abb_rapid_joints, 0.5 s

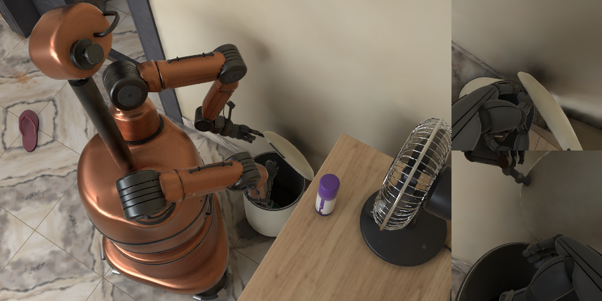R joints -5 117 -15 61 127 40 -139, 399 94 399, -22 43 -88, 84 54 6, 58, tips 13 4 105, 18 75 105, 3 75 105, -10 75 102. L joints 13 95 -23 108 -27 -81 135, 409 157 539, 77 -64 -4, -26 -37 89, 0, tips 27 -66 79, 24 -92 101, 4 -33 54, -8 -32 49. Torso joints 14. Camera 232 -766 2291, 2 46 -89, 98 -20 -8
T_ROB_R: MoveAbsJ [-5.3,116.9,-15.0,61.1,127.2,40.1,-139.4], vmax, fine, tool0;
T_ROB_R: g_MoveTo 58.4;
T_ROB_R: Set_thumb [12.5,3.7,104.5];
T_ROB_R: Set_index [17.8,74.7,105.4];
T_ROB_R: Set_middle [3.4,74.7,105.5];
T_ROB_R: Set_ring [-10.4,74.7,102.3];
T_ROB_L: MoveAbsJ [12.8,95.2,-23.0,108.3,-26.6,-81.0,135.4], vmax, fine, tool0;
T_ROB_L: g_MoveTo 0.0;
T_ROB_L: Set_thumb [27.4,-65.7,79.4];
T_ROB_L: Set_index [24.4,-92.5,101.0];
T_ROB_L: Set_middle [4.4,-33.3,53.9];
T_ROB_L: Set_ring [-8.3,-31.5,49.3];
Set_torso [14.2];

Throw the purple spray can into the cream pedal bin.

T_ROB_R: MoveAbsJ [-5.8,113.7,-14.9,66.6,129.2,41.3,-141.8], vmax, fine, tool0;
T_ROB_R: g_MoveTo 58.2;
T_ROB_R: Set_thumb [12.6,3.6,104.5];
T_ROB_R: Set_index [17.7,75.4,105.4];
T_ROB_R: Set_middle [3.4,75.2,105.5];
T_ROB_R: Set_ring [-10.3,74.9,102.3];
T_ROB_L: Set_thumb [27.3,-66.3,79.3];
T_ROB_L: Set_index [24.3,-91.3,102.0];
T_ROB_L: Set_middle [4.4,-33.3,53.8];
T_ROB_L: Set_ring [-8.3,-31.5,49.2];
